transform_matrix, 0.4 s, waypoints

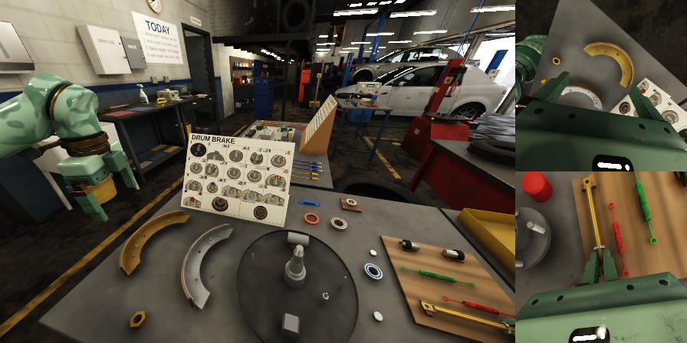R 437 -456 890, 2 60 -80, 100 -3 0, 9. L 399 421 1085, 1 0 -100, 94 35 1, 110. Base. Head 14 31. Camera 175 23 1344, 83 21 -51, 25 -97 0
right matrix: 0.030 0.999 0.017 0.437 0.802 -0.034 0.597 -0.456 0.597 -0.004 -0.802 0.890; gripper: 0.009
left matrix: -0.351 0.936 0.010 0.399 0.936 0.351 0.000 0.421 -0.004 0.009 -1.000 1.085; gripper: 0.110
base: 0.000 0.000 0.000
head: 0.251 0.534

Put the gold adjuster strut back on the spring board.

right matrix: 0.034 0.999 0.012 0.437 0.808 -0.034 0.588 -0.457 0.588 -0.010 -0.809 0.889; gripper: 0.024
left matrix: -0.351 0.936 0.009 0.399 0.936 0.351 0.000 0.421 -0.003 0.009 -1.000 1.085
